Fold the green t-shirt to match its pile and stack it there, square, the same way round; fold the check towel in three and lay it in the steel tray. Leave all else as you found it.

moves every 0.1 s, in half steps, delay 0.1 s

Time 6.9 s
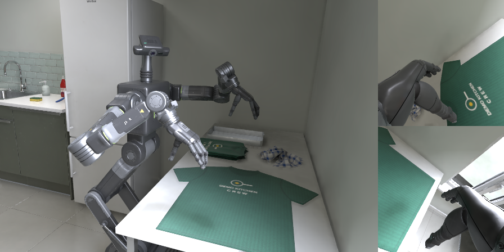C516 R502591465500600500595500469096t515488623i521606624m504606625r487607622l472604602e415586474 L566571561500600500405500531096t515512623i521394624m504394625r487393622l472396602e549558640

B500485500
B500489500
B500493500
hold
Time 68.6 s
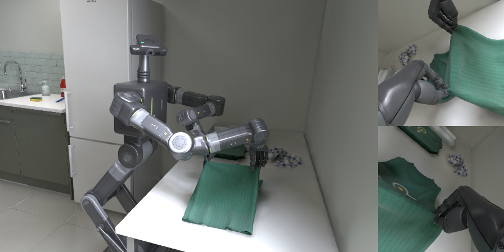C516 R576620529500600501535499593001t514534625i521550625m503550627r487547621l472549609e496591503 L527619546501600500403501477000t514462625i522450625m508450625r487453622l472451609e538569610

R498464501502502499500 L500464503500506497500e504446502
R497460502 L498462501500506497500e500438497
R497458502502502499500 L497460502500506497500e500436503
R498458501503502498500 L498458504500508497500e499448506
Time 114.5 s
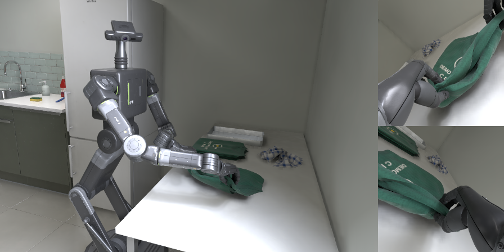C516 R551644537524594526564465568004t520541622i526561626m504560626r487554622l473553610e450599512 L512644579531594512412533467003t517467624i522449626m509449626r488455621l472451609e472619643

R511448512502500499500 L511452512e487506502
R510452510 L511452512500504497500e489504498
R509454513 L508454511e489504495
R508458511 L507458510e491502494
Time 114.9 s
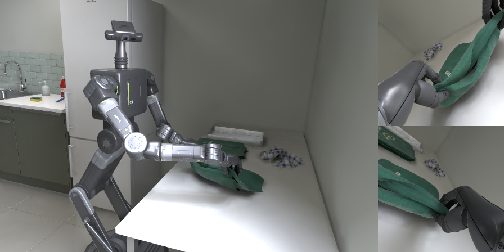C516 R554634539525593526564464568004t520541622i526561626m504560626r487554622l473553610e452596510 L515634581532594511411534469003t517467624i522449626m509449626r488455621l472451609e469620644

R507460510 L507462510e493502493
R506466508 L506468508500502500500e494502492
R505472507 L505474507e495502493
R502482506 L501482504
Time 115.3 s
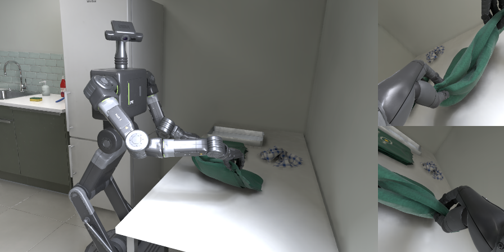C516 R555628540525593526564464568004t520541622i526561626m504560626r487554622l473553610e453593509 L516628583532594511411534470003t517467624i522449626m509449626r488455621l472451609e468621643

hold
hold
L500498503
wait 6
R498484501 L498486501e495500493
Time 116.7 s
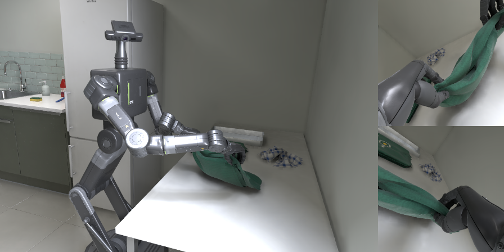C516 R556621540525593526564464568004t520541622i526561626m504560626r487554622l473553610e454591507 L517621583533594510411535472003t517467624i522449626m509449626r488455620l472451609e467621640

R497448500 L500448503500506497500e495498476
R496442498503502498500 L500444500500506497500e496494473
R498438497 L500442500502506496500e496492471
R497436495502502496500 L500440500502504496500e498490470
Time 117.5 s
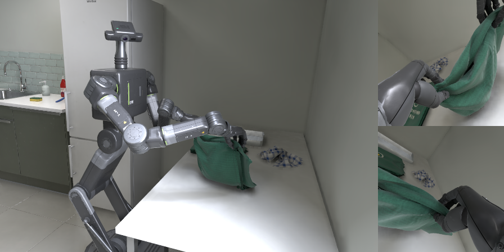C516 R555601538527592528565461565004t520541622i526561626m504560626r487554622l473553610e454585502 L517604582537592510410538478003t517467624i522449626m509449626r488455620l472451609e465619632

Rr501497499
R500496503
L497498502
hold
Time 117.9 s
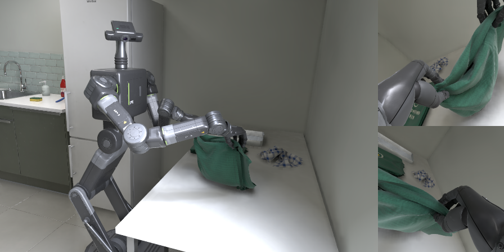C516 R555601538527592528565461565004t520541622i526561626m504560626r487553622l473553610e454585502 L517604582537592510410538477003t517467624i522449626m509449626r488455620l472451609e465619632

R498498504
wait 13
R504490499 L506482501499506498500
R510484497500502497500 L512468499498512494500e532488507
R517474496 L518458497499516491500e548482512
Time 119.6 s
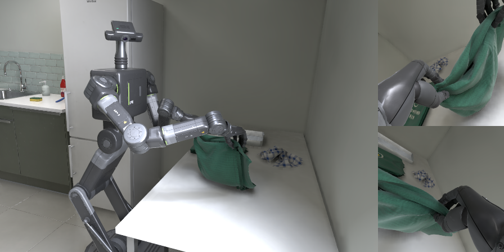C516 R555601539527592528565461565004t520541622i526561626m504560626r488553622l473553610e454584502 L517604582537592510410538478003t517467624i522449626m509449626r488455620l472451609e465619632

R518468494 L520460498501516492500e556478519
R520458493502502499500 L521458495501518492500e556476516
R519454492 L519456496500518490500e558472520
R514452492502502496500 L515454497500518490500e554472518
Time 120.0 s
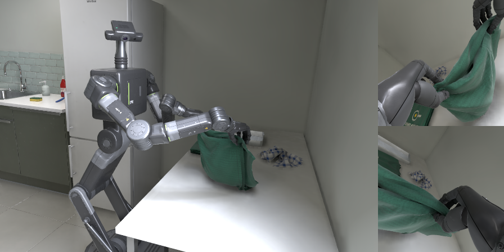C516 R560595537529592528565460564004t520541622i526561626m504560626r488553622l473553610e458581503 L522595581543590505411543488003t517467624i522448626m509449626r488456620l472451609e475615634

R509446491502502496500 L510450497500514490500e543474509
R500446493502504496500 L506448498499510488500
R494446492504504495500 L500446497499506488500
R487444489504506495500 L495444496501504487500
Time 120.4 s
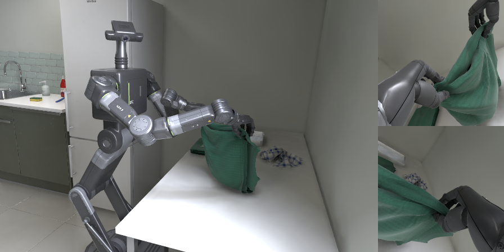C516 R562586535531591529566458562004t520541622i526561626m504560626r488553622l473553610e460576503 L525586579550587501413550497003t517467624i522448626m509449626r488456620l472451609e484610636

R485440486505506494500 L494440495502502489500e508482470
R483438483505506494500 L493440493500502490500e500484463
R480438480507506493500 L490440490500502490500e498482460
R475438479507508493500 L489438488499502488500e502478462
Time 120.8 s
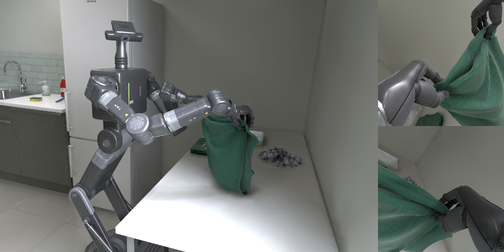C516 R560575532536588530566453558004t520541622i526561626m504560626r488553622l473553610e458574499 L524575578556583500417556499003t517467624i522448626m509448626r488456620l472451609e486606631

R474436477507510493500 L488438487499502488500e503476459
R473436475507510493500 L488438487499502488500e503474459
R473436475507508490500 L488438487501502487500e504470460
R473436475507508490500 L490436485499502488500e505466462
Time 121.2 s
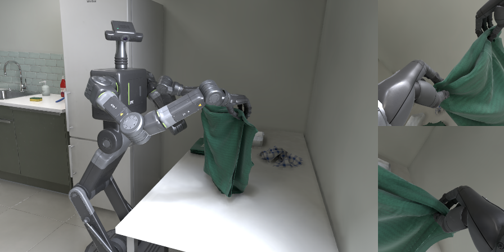C516 R555563527542585532567447552004t520542622i526561626m504560627r488553622l473553610e453572494 L522563575562579499421562500003t517467624i522448626m509448626r488456620l472451609e486601623

R475442479506508491500 L490440485500502490500e506466467
R482458486504506495500t501531483 L493460493500500493500
L496484501
Ri493474489
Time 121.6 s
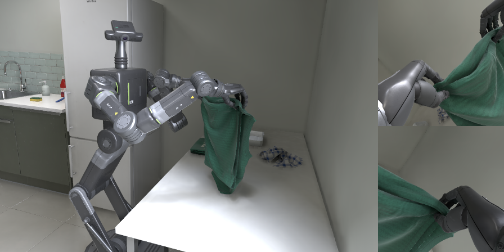C516 R551552522548581533567442546004t520542622i526561626m504560627r488553622l473553610e449570490 L521552572567574499426567501003t517466624i522448626m509448626r488456620l472451609e487595616

hold
hold
Rt502531483i496473488l500499500
hold
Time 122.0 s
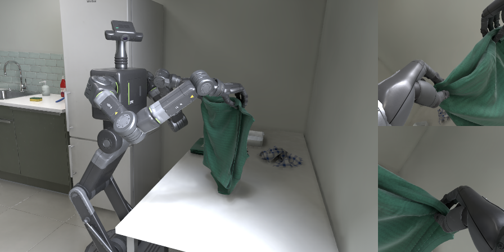C516 R551552522548581533567442546004t518542622i523562627m504560627r488552622l473553610e450570490 L521552572567574499426567501003t517466624i522448626m509448626r488456620l472451609e487595616

L497496502
hold
R498496504
Rm501485493 L498498504
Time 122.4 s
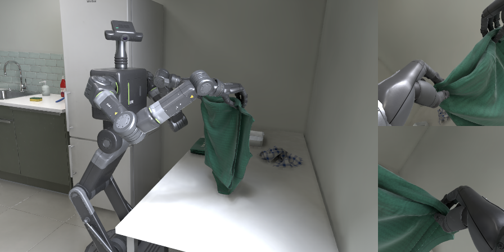C516 R551552522548581533567442546004t518542622i522562627m504560627r488552622l473552610e449570490 L521552572567574499426567501003t517466624i522448626m509448626r488456620l472451609e487595616

hold
hold
hold
hold
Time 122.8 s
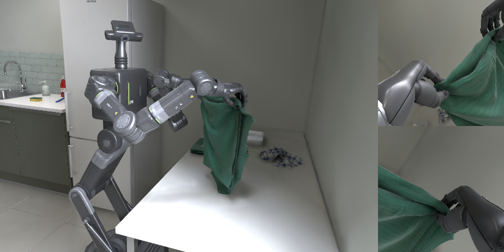C516 R551552522548581533567442546004t518542622i522562627m505560627r488552622l473552610e449570490 L521552572567574499426567501003t517466624i522448626m509448626r488456620l472451609e487595616

hold
hold
hold
hold
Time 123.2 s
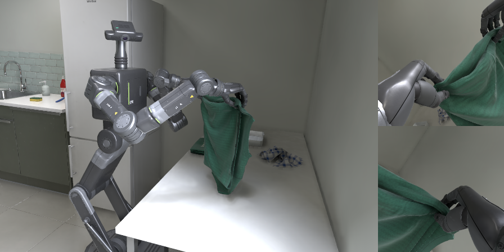C516 R551552522548581533567442546004t518542622i522562627m505560627r488552622l473552610e449570490 L521552572567574499426567501003t517466624i522448626m509448626r488456620l472451609e487595616

hold
hold
hold
hold
hold
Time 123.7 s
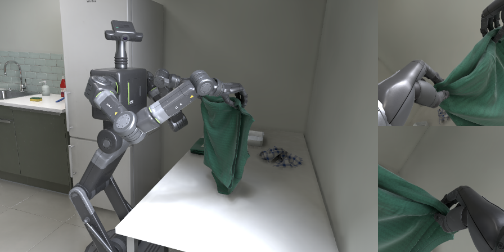C516 R551552522548581533567442546004t518542622i522562627m505560627r488552622l473552610e449570490 L521552572567574499426567501003t517466624i522448626m509448626r488456620l472451609e487595616

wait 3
R488474494502504496500 L493474497499502496500
R481452484504508492500 L491452491499502491500
R474438477506510491500 L489438488499502488500
R474440477506508491500 L491442487500502490500
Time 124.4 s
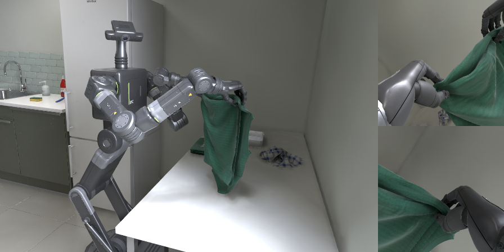C516 R549548520551580533566439544004t518542622i522562627m505560627r488552622l473552610e448570489 L520548571569572498428569501003t517466624i522448626m509448626r488456620l472451609e488593614

R475442479504508492500 L491442487500502490500
R476442480504508492500i498472488 L492444489500502490500e515458480
R477444482504508492500 L493446490499502488500e516458484
R477446482504508492500 L493448490499502488500e515458487
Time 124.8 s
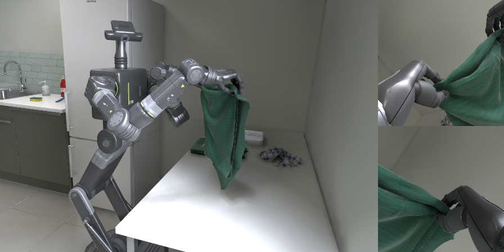C516 R545537515557576533565435538004t518542622i521562627m505560627r488552622l473552610e445567486 L519537567574568497432574502003t517466624i522448626m509448626r488456620l472451609e490585609

R477448482504508492500r500498500 L492450489499502491500e512460486
R478452483504508492500t503532482i501472488 L490452490499502491500e511460487
R480456485504508492500 L491456491500502493500e509464489
R480458485503508493500 L493458490500502493500e507468490
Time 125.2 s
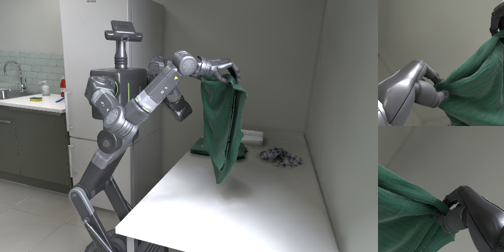C516 R541527511562572532564430533003t518542622i519562627m505559627r488551622l473552610e443564484 L518527564578563496437578502003t517466624i522448626m509448627r488456620l472451609e493577607

R482462488504506495500m500485493 L494462492500502493500e509468491
R483464490504506495500 L493464493500502493500e508470494
R484468492502504496500 L494470495500502493500e508472497
R487470492501504494500 L495474496e505476497
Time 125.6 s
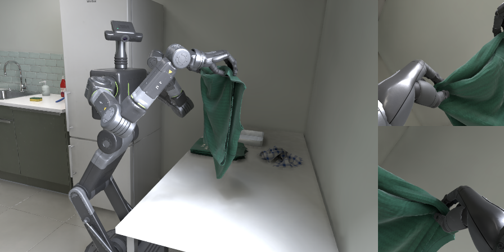C516 R538520508566569530562427529004t519542622i522562627m506560627r487551622l473552610e441562482 L517520562580560495440580503003t517466624i522448626m509448627r488456620l472451609e494571605

R490482497m499484492 L497484500e503486498
L497492502499500498500
Rl500499500 L498496504
hold
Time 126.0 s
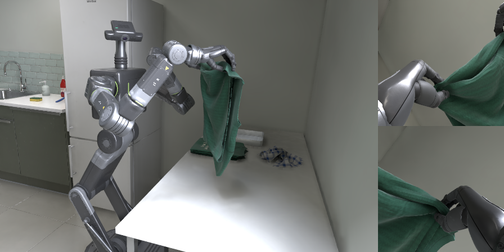C516 R536516506569567530561425527003t518542622i522562627m504559627r488551622l473552610e440561482 L517516561582558495442582503003t517466624i522448626m509448627r488456620l472451609e495567605

hold
L498498504
hold
L499498506
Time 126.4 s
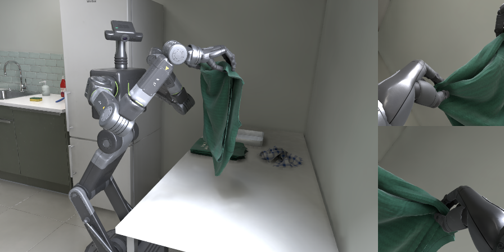C516 R536516506568567530561425527003t518542622i522562627m504559627r488551622l472551610e440561482 L517516561582557494443582503003t517466624i522448626m509448627r488456620l472451609e495567605

hold
R499498506
hold
hold
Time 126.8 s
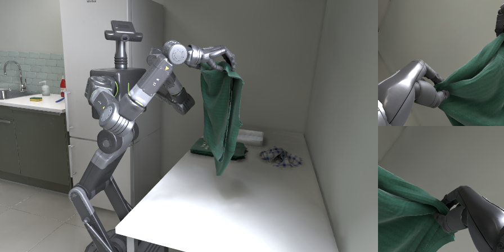C516 R536516506568567530561425527003t518542622i522562627m504559627r488551622l472551610e440561482 L517516561582557494443582503003t517466624i522448626m509448627r488456620l472451609e495568605

hold
hold
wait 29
B500500501
B500500507
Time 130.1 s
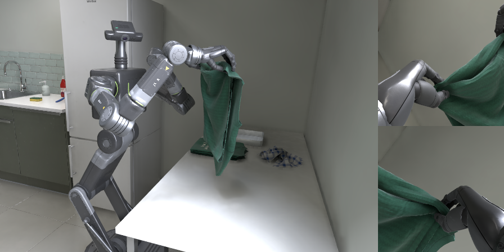C516 R536516507568567530561425527003t518542622i522562627m504559627r488551622l472551610e440561482 L517516561582557494443582503003t517466624i522448626m509448627r488456620l472451609e495568605

B500501516
R500496503 B500502528
B500503538
B501503548
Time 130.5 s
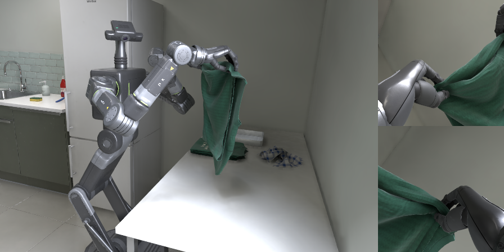C516 R540516512567567532560425529003t518542622i522562627m504559627r488551622l472551610e446561483 L518516565582557498443582501003t517466624i522448626m509448627r488456620l472451609e495568609

B501503556
B501504564
B500504571
B500505576
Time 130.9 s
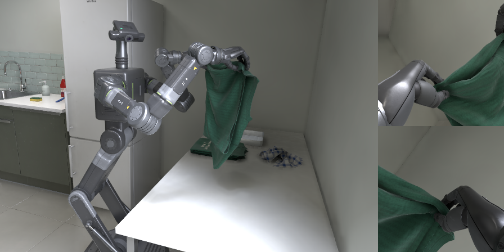C516 R555516534561567543555425538003t519542622i522562627m504559627r488551622l472551610e465561490 L525516584581557511443582492003t517466624i522448626m509448627r488456620l472451609e495568622

B500505579
B501505581
B501505583
B501505583
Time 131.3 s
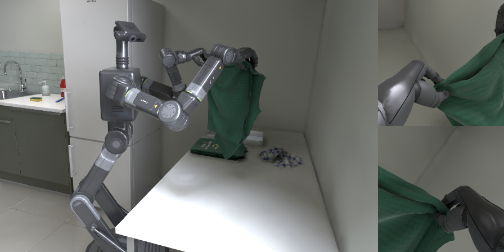C516 R567516564552567554546425548003t519542622i521562627m503559627r488550622l472551610e491561506 L527516607578557527446582481003t517466624i522448626m509448627r488456620l472451609e490568642

B501505582
B501504579
R494496502 B500504574
B500504568
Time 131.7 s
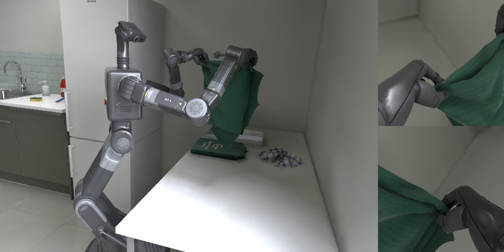C516 R574516608535567566531425559003t520542622i521562627m503558627r488550622l472551610e513561529 L524516639568557546453582467003t516466624i522448626m509448627r488456620l472451609e480568660

B500504561
B501504553
B501503544
B501502534
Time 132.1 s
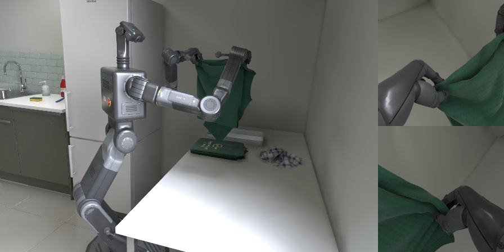C516 R571516637523567571520425563003t521543622i521562627m503558627r488550622l472551610e526561549 L517516659558557558460582459003t516466624i522448626m509448627r488456620l472451609e470568672

B500501524
B500501513
Ri498471488
hold
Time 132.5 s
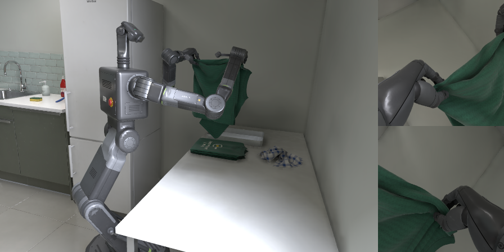C516 R569516650518567572515425565002t521543622i521562627m503558626r488550622l472551610e531561558 L513516667554557562463582456003t516466624i522448626m509448627r488455620l472451609e465568676

hold
Rt500532482
Rr500499500
hold
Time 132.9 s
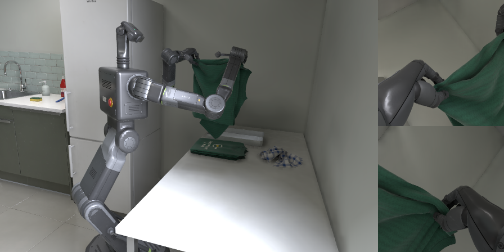C516 R569516649518567573515425565002t521542622i521562627m503558626r488550622l472551610e531561558 L513516667554557562463582456003t516466624i522448626m509448627r488455620l472451609e465568676

hold
hold
hold
Ri498471487
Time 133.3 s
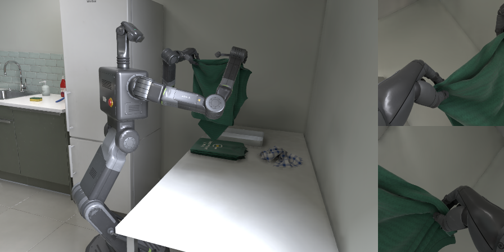C516 R569516650518567572515425565002t521542622i521562627m504558626r488549622l472551610e531561558 L513516667554557562463582456003t516466624i522448626m509448627r488455620l472451609e465568676

R496502501 L496502501
R494510499 L494510499
R495520496500502500500 L496520498500498500500
R495528496 L495528496
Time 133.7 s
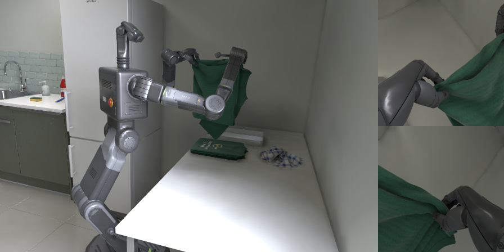C516 R569517650518567572515425565002t521542622i521562627m504558626r488549622l472551610e530562557 L513517667554557562463582456003t516466624i522448626m509448627r488455620l472451609e465568676

R495532496498502501500 L495532496500500503500
R494534499498502501500 L493536497
R494536499 L494538499498500501500
R494540499497502500500 L496542501498500501500
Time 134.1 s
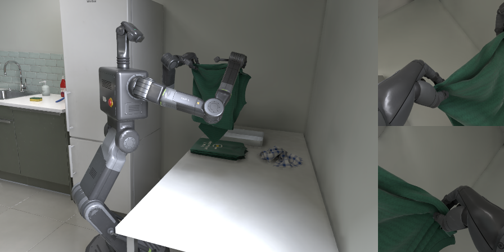C516 R568524649518567572517426565002t521542622i521562627m504558626r488549622l472551610e529566554 L513524666553558562462581456003t516466624i522448626m509448627r488455620l472451609e464573677

R494542499 L496542501497500502500
R496542501498502501500 L497542502497500502500
R499544506 L496542505497500502500
R500542514 L500542514497500502500e484526519
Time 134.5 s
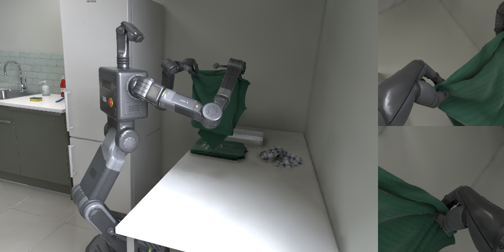C516 R568532649519568571518427566002t521542622i521562627m504558626r488549622l472551610e527571551 L513533666552560561461580455003t516466624i522448626m509448627r488455620l472451609e461580677

R503542525497500500500 L503544525495500503500e483518532
R507542534 L507542534495500503500e481512543
R508542539 L508542539493500505500e480508544
R508542539497500500500 L508542539e478506548
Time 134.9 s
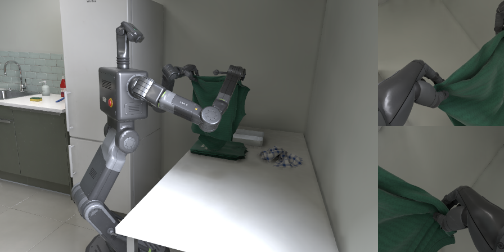C516 R569540652519569570518428567002t521542622i521562627m504558626r488549622l472551610e526575553 L514540669551562560460578453003t516466624i522448626m509448627r488455620l472451609e457584683

R508542536 L508540536495500503500e479504547
R507538534 L507538534495500503500e480500544
R507540534498502501500 L507538534493500505500e480498544
R507536534 L508538536493500505500e477500541
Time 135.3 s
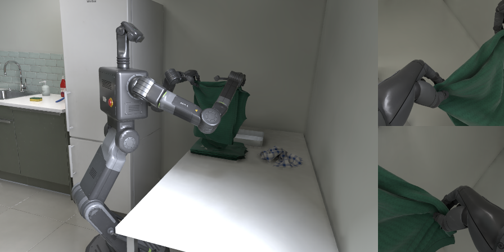C516 R572550660519570569518429568002t521542622i521562627m504558626r488549622l472551610e525578557 L516550677549566557457575450003t516466624i522448626m509448627r488455620l472451609e453585692

R507536534496502501500 L508538536496500505500e478510531
R507534534 L508534536496500505500e476516522
R507534534 L507534534495500503500e477520516
R509530533497502500500 L506530533495500503500
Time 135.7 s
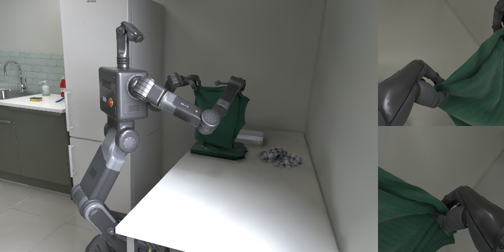C516 R574558667519572567519430569002t521542622i521562627m504558626r488549622l472551610e525581562 L519558684547569555455572448003t516466624i522448626m509448627r488455620l472451609e448587699

R506530533 L506530533495500503500
R505524531 L507526530497500502500
R505524528498500501500 L507524530497500502500
R504522527 L504522527497500502500e483506514
